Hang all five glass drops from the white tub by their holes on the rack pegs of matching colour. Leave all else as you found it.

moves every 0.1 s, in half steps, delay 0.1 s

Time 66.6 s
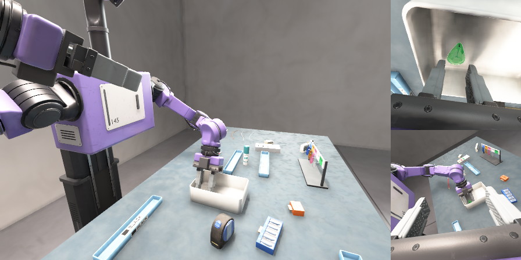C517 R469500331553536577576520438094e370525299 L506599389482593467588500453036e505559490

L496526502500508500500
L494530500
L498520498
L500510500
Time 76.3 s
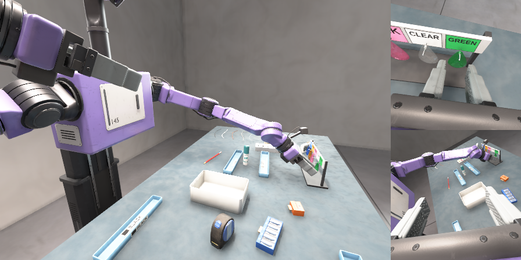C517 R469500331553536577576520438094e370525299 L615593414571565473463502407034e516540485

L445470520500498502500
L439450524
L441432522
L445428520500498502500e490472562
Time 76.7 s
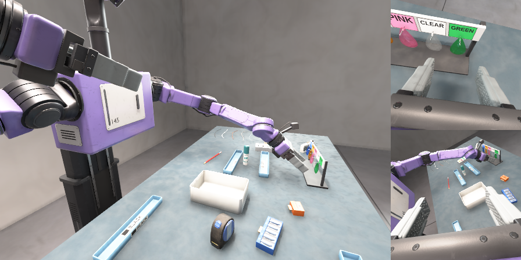C517 R469500332553536577576520438094e370525299 L605586417571566474464502407069e515537497

L453434516498498504500e492476546
L464444513
L474456511498498504500
L482468507
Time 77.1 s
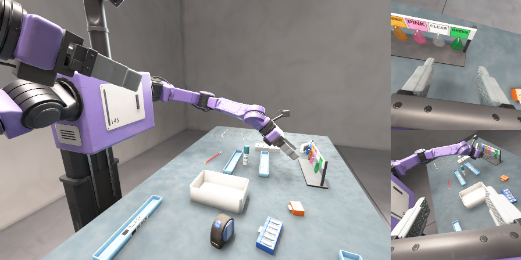C517 R469500332553536577576520438094e370525299 L597575420570567474465500406069e514533504

L490482504
hold
hold
L500500500
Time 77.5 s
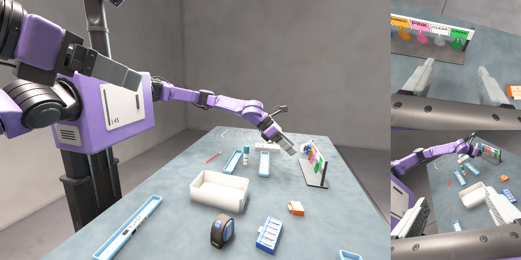C517 R469500331553536577576520438094e370525299 L596574420570567474465500406069e513532506

hold
hold
hold
hold
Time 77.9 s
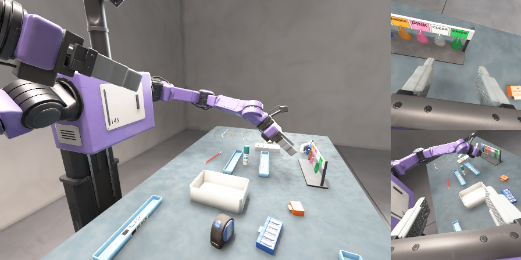C517 R469500332553536577576520438094e370525299 L596574420570567474465500406069e513532506

hold
hold
hold
hold
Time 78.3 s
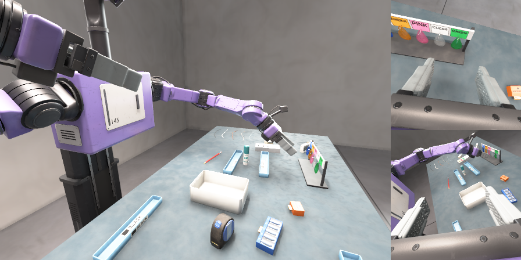C517 R469500331553536577576520438094e370525299 L596574420570567474465500406069e513532506

done
